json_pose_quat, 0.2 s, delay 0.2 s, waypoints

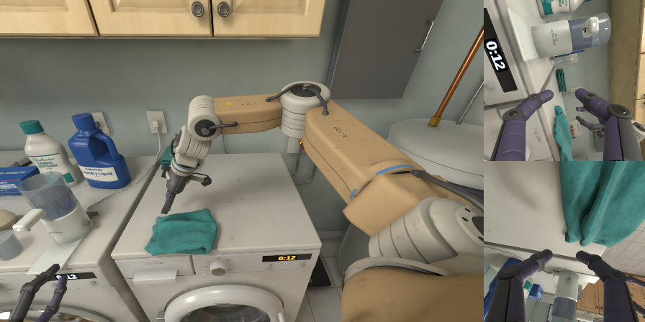R 547 -206 97, 41 26 -88, -75 64 -16, 34, tips 0 -26 146, 0 25 147. L 531 64 61, 77 -63 4, -12 -8 99, 31, tips 0 24 146, 0 -24 147. Base. Head -45 31. Camera 89 -64 499, 60 -60 -52, -70 -71 0
{"right": {"position": [0.547, -0.206, 0.097], "rotation": [0.248, -0.421, 0.872, 0.028], "gripper": 0.034, "thumb": [0.000, -0.026, 0.146], "index": [0.000, 0.025, 0.147]}, "left": {"position": [0.531, 0.064, 0.061], "rotation": [0.630, 0.644, 0.250, 0.355], "gripper": 0.031, "thumb": [0.000, 0.024, 0.146], "index": [0.000, -0.024, 0.147]}, "base": [0.000, 0.000, 0.000], "head": [-0.780, 0.549]}

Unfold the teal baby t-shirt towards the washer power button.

{"right": {"position": [0.559, -0.190, 0.097], "thumb": [0.000, -0.025, 0.146]}, "left": {"position": [0.531, 0.063, 0.061], "rotation": [0.628, 0.646, 0.250, 0.355], "gripper": 0.030}, "base": [-0.010, -0.012, -0.003]}
